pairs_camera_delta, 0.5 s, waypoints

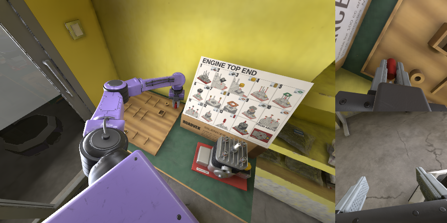R 83 944 516, -61 79 8, -68 -57 47, 94. L 57 -46 853, 0 64 77, -99 -10 8, 19. Base. Head 48 50. Camera 1489, 0 -64 -77

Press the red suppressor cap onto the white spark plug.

R: position x=+0 y=+0 z=+0 | L: position x=-79 y=+38 z=-179 rotation rx=-0.4 ry=+0.6 rz=+1.4 grip=-19 | base forward=+0 left=+0 turn_left=+0.0
